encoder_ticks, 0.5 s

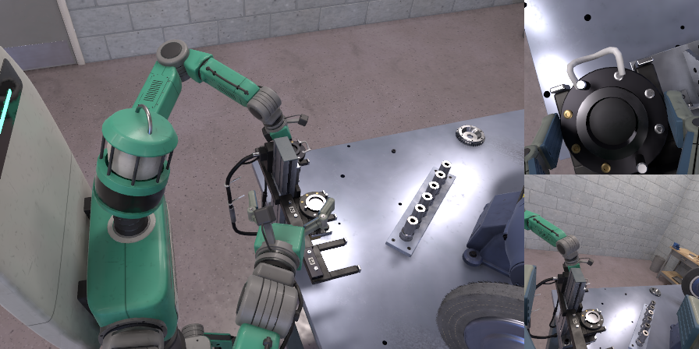R joints 162 64 65 125 -30 -22 162, 349 -140 566, 41 91 -7, 91 -40 11, 116. L joints 126 63 64 121 -94 -73 -125, 498 345 189, 42 -1 -91, -3 -100 0, 91. Torso joints 338. Base. Camera 186 -619 1172, 15 66 -74, 98 -21 1
3892,2777,2793,3469,1706,1801,3893,116,3481,2767,2778,3423,983,1216,630,91,338,0,0,2048

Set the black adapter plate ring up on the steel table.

3894,2778,2793,3469,1705,1801,3894,116,3495,2763,2784,3414,1001,1205,621,76,338,0,0,2048
